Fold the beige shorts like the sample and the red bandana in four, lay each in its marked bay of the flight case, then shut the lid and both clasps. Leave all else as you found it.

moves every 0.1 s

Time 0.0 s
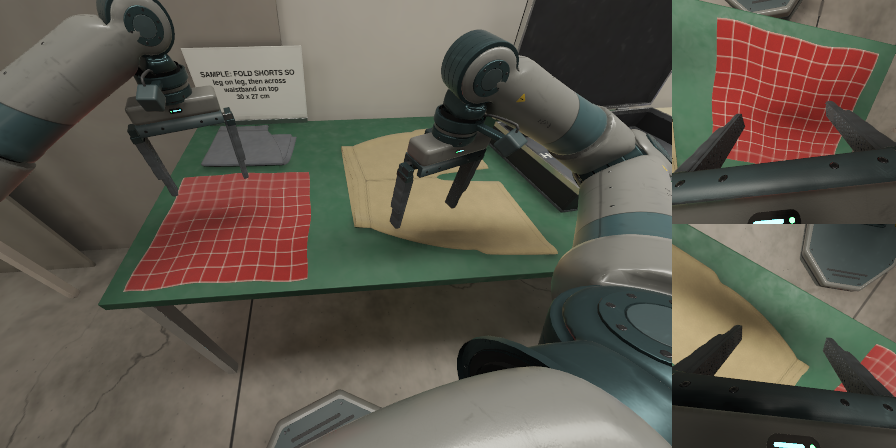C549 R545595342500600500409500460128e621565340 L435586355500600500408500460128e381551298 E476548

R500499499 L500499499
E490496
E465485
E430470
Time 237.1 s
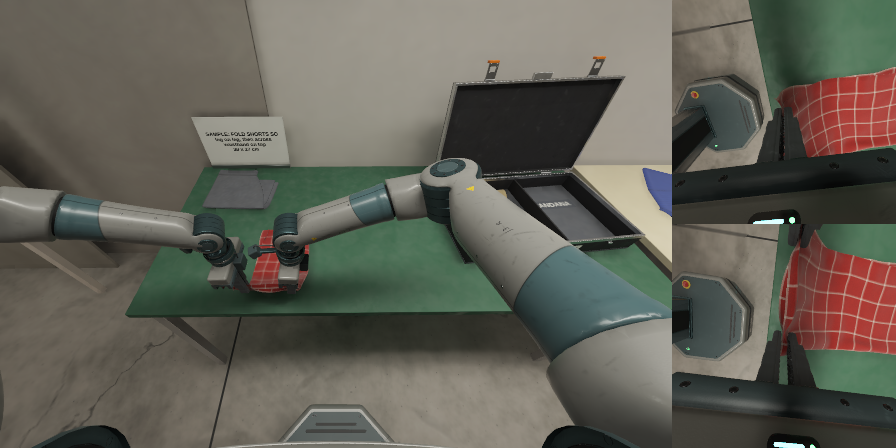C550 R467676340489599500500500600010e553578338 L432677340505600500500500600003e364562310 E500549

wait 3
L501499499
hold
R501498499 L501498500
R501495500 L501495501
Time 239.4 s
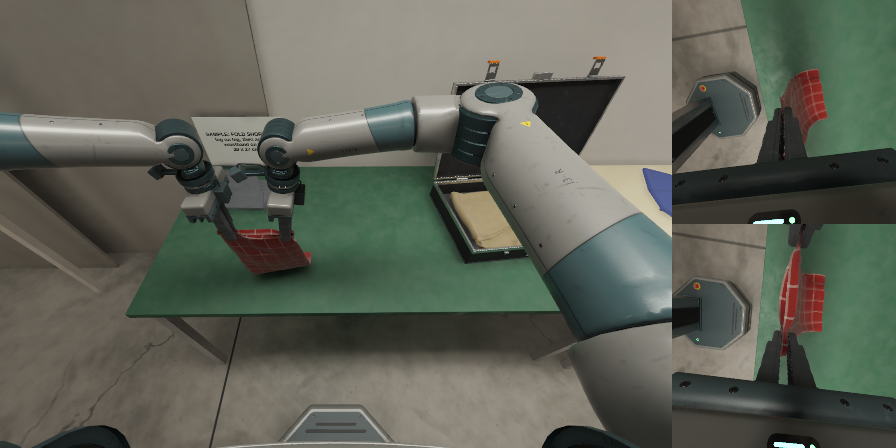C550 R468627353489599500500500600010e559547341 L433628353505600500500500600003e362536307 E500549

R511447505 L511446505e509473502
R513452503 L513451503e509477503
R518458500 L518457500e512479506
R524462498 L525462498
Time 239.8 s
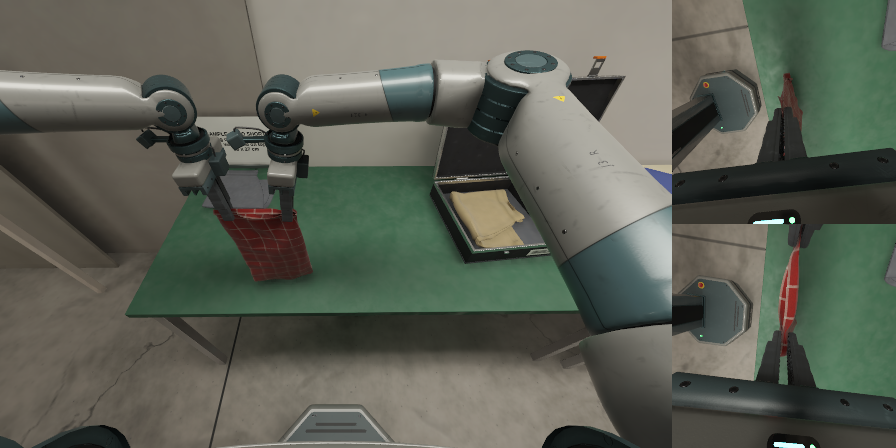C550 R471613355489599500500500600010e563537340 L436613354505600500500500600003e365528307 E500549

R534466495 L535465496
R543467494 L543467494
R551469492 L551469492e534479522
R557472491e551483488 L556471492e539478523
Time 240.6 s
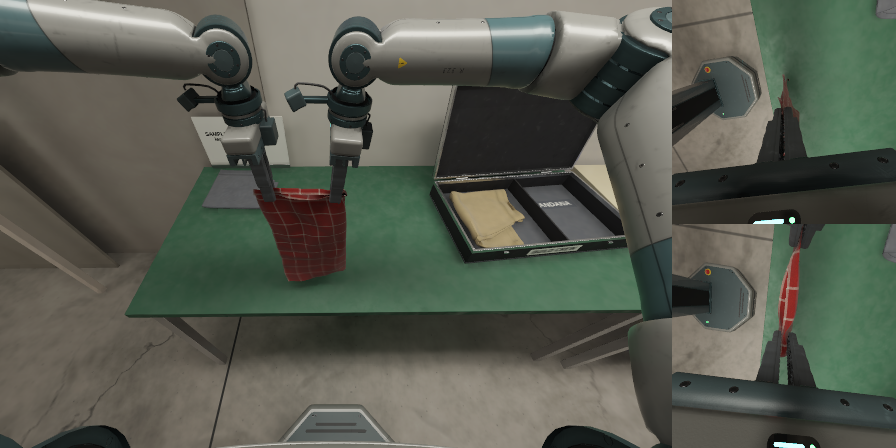C550 R501594351489599501500499600010e592526333 L467594351505600500500500600003e386513319 E500549

R556487490 L556487490e546488520
R555488490 L555488490e547488518
R554489489 L554489489
R554490489 L554490490
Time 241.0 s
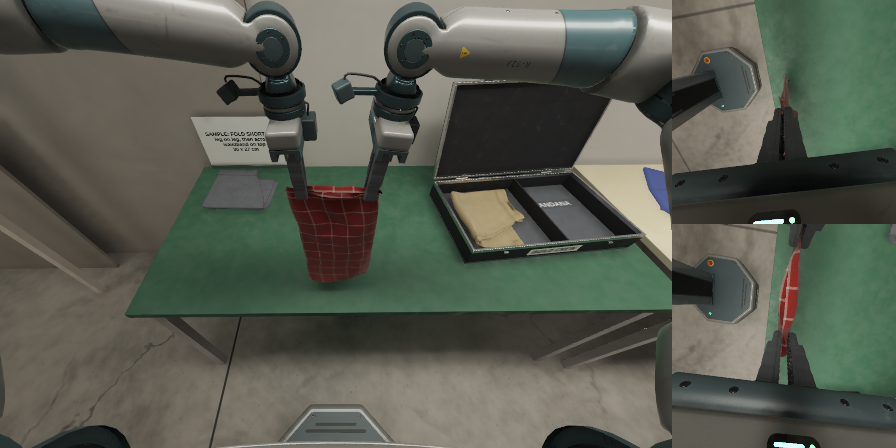C550 R517590348489599500500500600010e608525325 L482590348505600500500500600003e400509325 E500549

R553491489 L553491489
R552492489 L552493489e547494512
R548494490 L548494490e545494510
R544495490 L544495490e542495508
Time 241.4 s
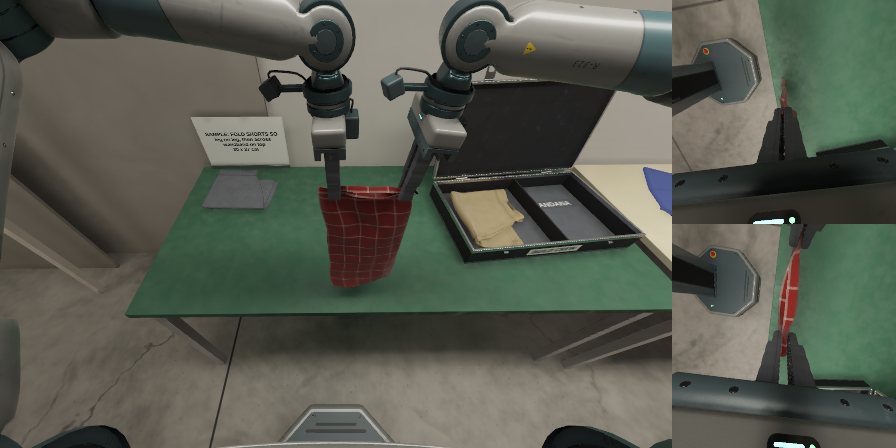C550 R533588345489599500500500600010e622527317 L499588345505600500500500600003e415506328 E500549

R538496491 L538496491e536497506
R532497492 L532497492
R526498493 L526498493
R520498494 L520498494
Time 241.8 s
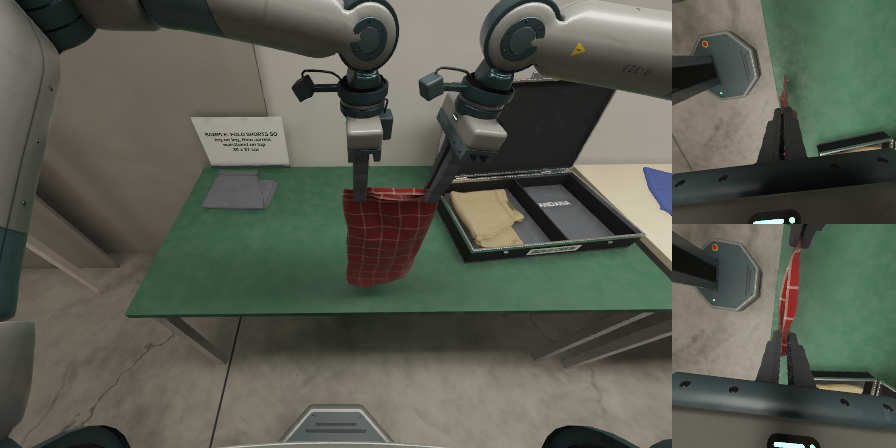C550 R547587343489599500500500600010e631528309 L512587343505600500500500600003e426505330 E500549

R514499496 L514499496
R509499497 L509499497
L505499498
hold
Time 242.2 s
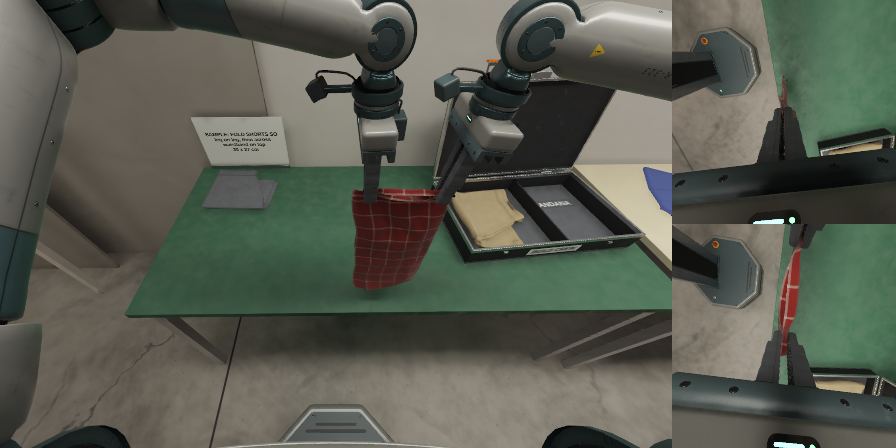C550 R550587342489599500500500600010e634529307 L516587342505600500500500600003e429505330 E500549

hold
hold
hold
hold
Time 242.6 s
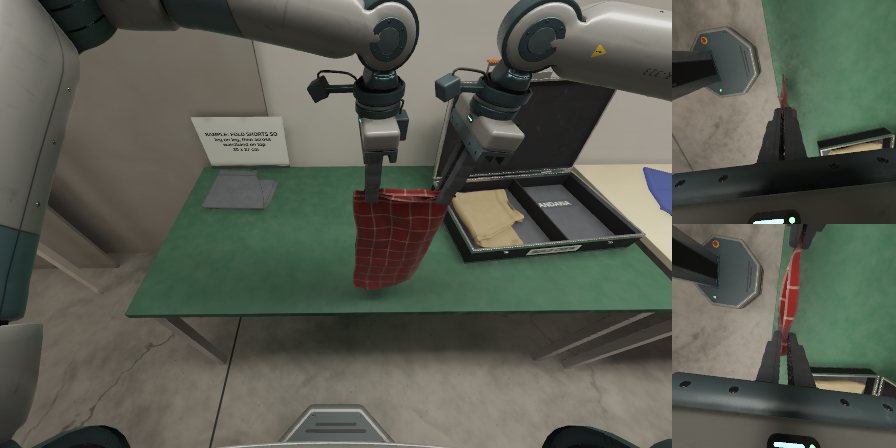C550 R551587342489599500500500600010e634529306 L517587342505600500500500600003e430505330 E500549

L498499498
R498499498 L496499498
hold
hold
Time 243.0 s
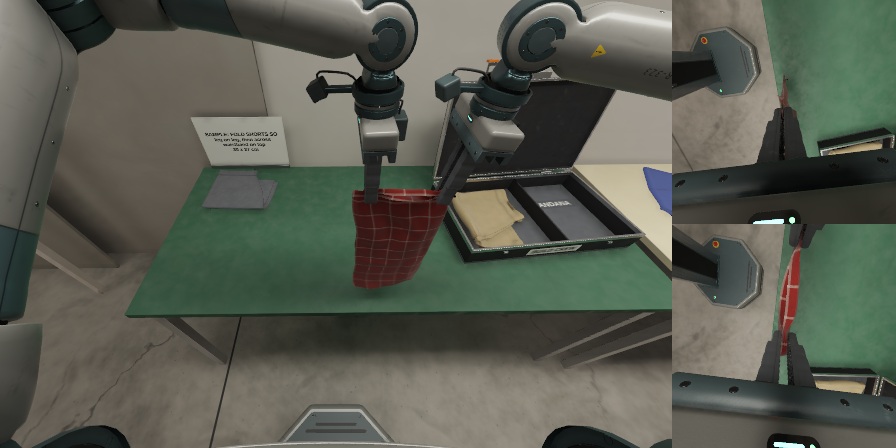C550 R551587342489599500500500600010e634529307 L516587342505600500500500600003e429505330 E500549

hold
hold
hold
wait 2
B500497500
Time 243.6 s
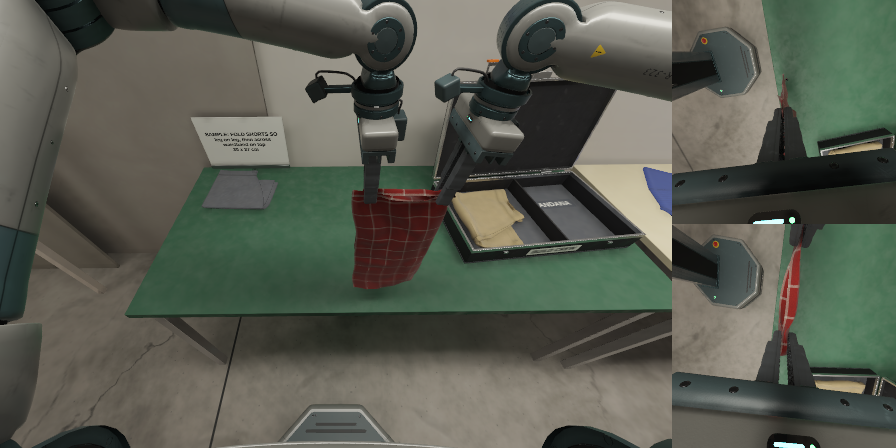C550 R551587342489599500500500600010e634529307 L516587342505600500500500600003e429505330 E500549

B501493500
B502488501
B503484501
B504479501
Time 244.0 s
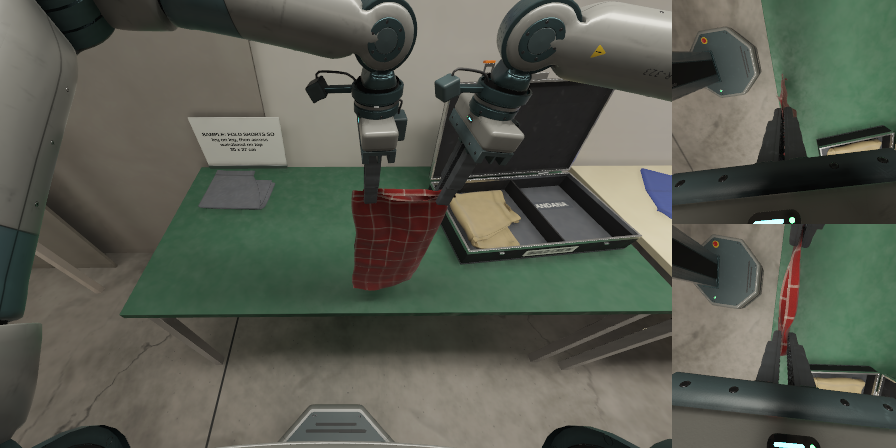C550 R551587342490599500500500600010e634529306 L516587342505600500500500600003e429505330 E500549

B505474501
R500499499 B505470502
B506466502
B506462502
